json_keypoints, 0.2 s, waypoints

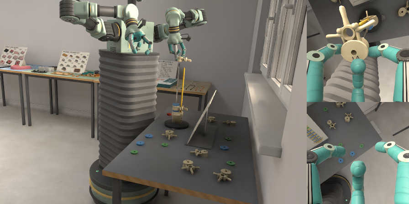R 526 -326 436, 58 -14 -80, -48 -85 -20, 50, tips 0 -34 139, 39 22 147, 18 -10 95. L 437 23 401, 2 21 -98, 69 -71 -14, 39, tips 0 27 136, 27 -20 148, 18 11 95. Base. Camera 1461 -1083 523, -71 66 -25, 67 74 5
{"right": {"points": [456.1, -309.0, 532.2, 542.7, -295.9, 443.1, 508.8, -355.5, 428.9], "thumb": [0.0, -33.6, 139.0], "index": [39.0, 22.4, 146.7], "middle": [17.9, -9.9, 95.1]}, "left": {"points": [434.3, -2.3, 518.6, 457.0, 2.7, 397.3, 416.3, 44.2, 405.6], "thumb": [0.0, 27.4, 136.4], "index": [27.4, -20.3, 147.8], "middle": [17.6, 10.6, 95.4]}, "base": [0.0, 0.0, 0.000]}

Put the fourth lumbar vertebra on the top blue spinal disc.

{"right": {"points": [456.1, -309.4, 532.1, 542.7, -296.2, 442.9, 508.8, -355.8, 428.7], "thumb": [0.0, -33.4, 139.0], "index": [38.9, 22.4, 146.8], "middle": [17.8, -9.8, 95.2]}, "left": {"points": [436.6, -8.1, 515.0, 458.7, 2.4, 395.5, 428.5, 34.0, 400.8], "thumb": [0.0, 22.1, 133.8], "index": [21.4, -12.1, 146.2], "middle": [17.5, 10.6, 95.4]}, "base": [-0.1, 0.1, 0.000]}
